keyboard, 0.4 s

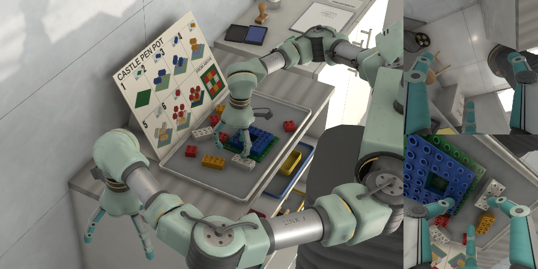R 94 1323 1484, -5 100 -6, -51 -8 -85, 70, tips 0 -42 145, 38 22 147, -38 22 147. L -169 1113 969, 0 100 0, 31 0 95, 142, tips 0 82 147, 71 -41 147, -71 -41 147. Base. Camera 2171, 0 65 76, 100 0 0

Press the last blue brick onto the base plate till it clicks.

R> a5 r29 s4 x4 thumb 0 5 0 index -4 -2 0 middle 4 -2 0 L> a1 f1 w1
